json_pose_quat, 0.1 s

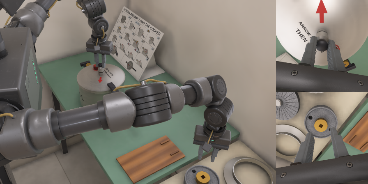R 680 -220 198, 0 0 -100, -91 41 0, 32. L 381 368 223, 0 0 -100, -91 42 0, 21. Base. Camera 291 -803 988, 18 76 -62, 98 -20 3
{"right": {"position": [0.680, -0.220, 0.198], "rotation": [0.000, 0.541, -0.841, 0.001], "gripper": 0.032}, "left": {"position": [0.381, 0.368, 0.223], "rotation": [0.001, -0.537, 0.844, -0.001], "gripper": 0.021}, "base": [0.000, 0.000, 0.000]}

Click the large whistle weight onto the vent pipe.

{"left": {"rotation": [0.002, -0.537, 0.844, -0.001], "gripper": 0.033}}
